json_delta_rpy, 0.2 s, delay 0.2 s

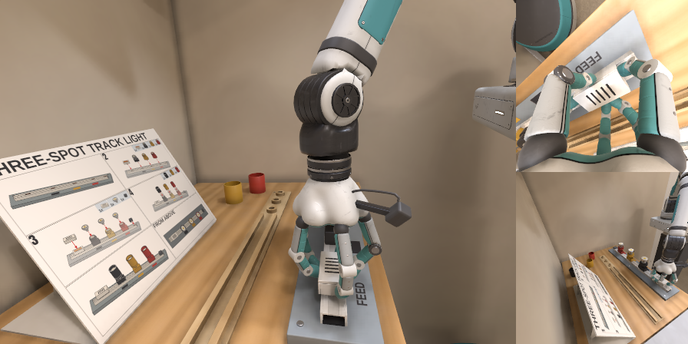R 406 388 57, 0 -1 -100, 98 21 0, 33, tips 0 -28 145, 44 -13 145, 6 23 142, -6 22 143, -45 -13 145. Base. Camera 317 773 318, 45 -86 -25, -89 -44 -8

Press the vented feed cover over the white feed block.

{"arm": {"position": {"x": -0.3, "y": 0.6, "z": 1.8}, "grip": 0.23, "thumb": {"thumb_x": 0.0, "thumb_y": -1.6, "thumb_z": -0.3}, "index": {"index_x": 2.3, "index_y": -0.9, "index_z": -1.1}, "middle": {"middle_x": 0.9, "middle_y": 0.3, "middle_z": -0.2}, "little": {"little_x": -2.4, "little_y": -0.9, "little_z": -1.1}}}
